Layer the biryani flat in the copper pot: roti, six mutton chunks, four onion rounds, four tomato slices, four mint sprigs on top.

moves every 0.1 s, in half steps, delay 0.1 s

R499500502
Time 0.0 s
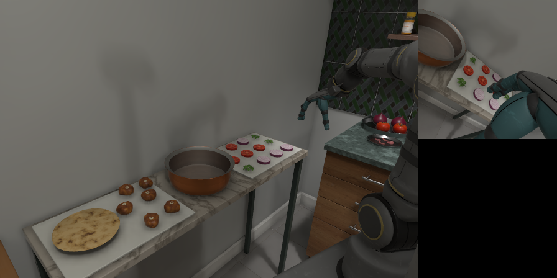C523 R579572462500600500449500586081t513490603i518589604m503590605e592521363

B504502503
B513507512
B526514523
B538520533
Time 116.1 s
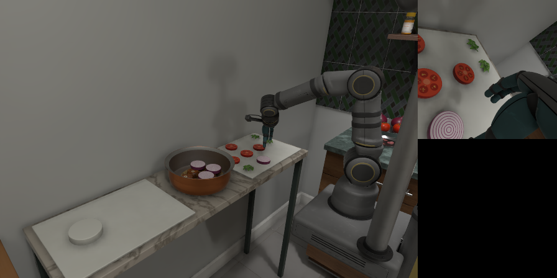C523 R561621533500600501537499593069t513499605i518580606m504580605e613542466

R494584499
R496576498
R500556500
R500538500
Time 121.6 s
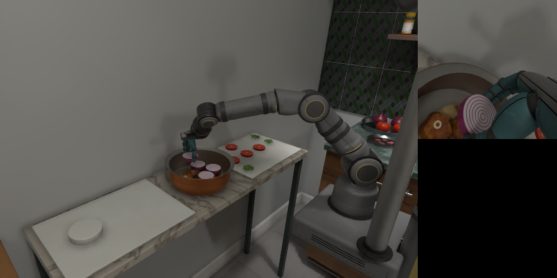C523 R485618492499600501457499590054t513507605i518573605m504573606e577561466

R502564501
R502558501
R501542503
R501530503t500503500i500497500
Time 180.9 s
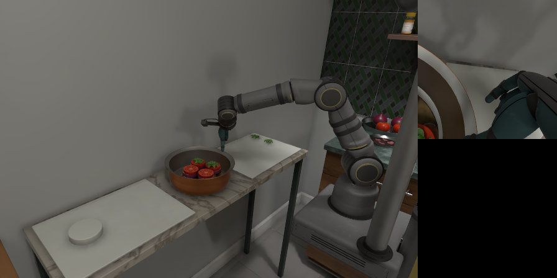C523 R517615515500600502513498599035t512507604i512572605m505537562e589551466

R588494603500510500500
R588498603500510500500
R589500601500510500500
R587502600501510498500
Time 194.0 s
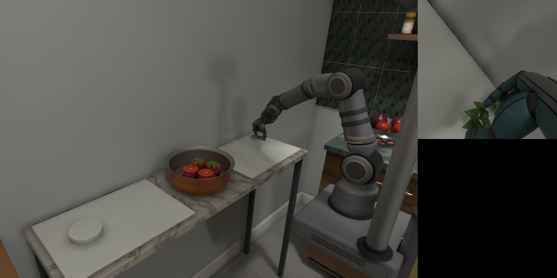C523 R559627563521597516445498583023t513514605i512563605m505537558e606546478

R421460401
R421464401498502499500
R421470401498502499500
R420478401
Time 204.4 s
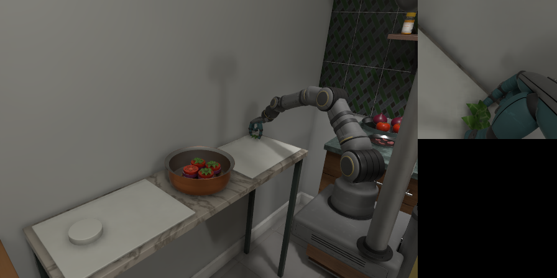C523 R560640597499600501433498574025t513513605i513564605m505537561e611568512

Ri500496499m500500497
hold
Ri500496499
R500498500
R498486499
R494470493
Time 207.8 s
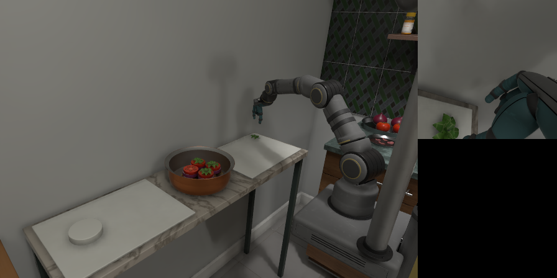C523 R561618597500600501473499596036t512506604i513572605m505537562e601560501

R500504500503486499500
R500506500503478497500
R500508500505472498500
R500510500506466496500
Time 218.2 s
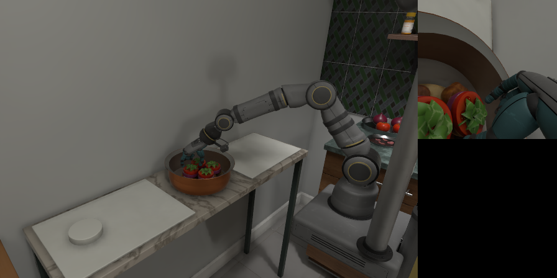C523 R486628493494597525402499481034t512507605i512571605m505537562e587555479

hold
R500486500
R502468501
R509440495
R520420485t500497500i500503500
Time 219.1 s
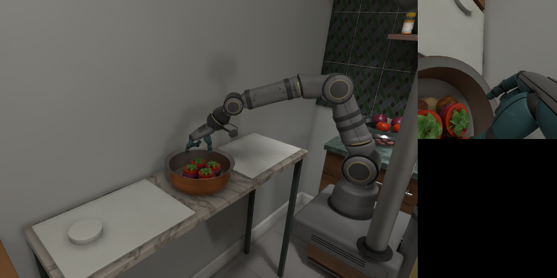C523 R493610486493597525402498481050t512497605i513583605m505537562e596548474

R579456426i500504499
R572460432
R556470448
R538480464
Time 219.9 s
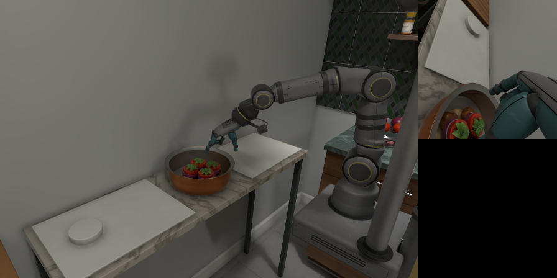C523 R511600469494597525402498481061t513490603i513589604m505537562e616542460

R501500503
hold
hold
hold
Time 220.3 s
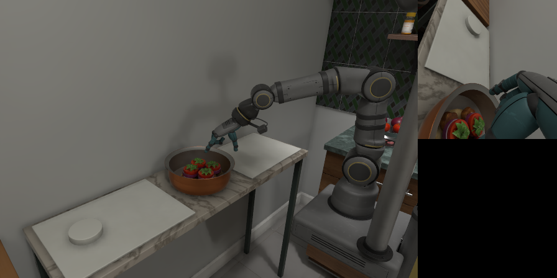C523 R511600469494597525402499481061t513490603i513589604m505537562e616542460

hold
hold
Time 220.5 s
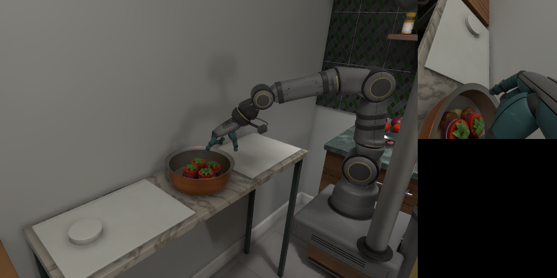C523 R511600469494597525402499481061t513490603i513589604m505537562e616542460

hold
hold
hold
hold
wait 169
done
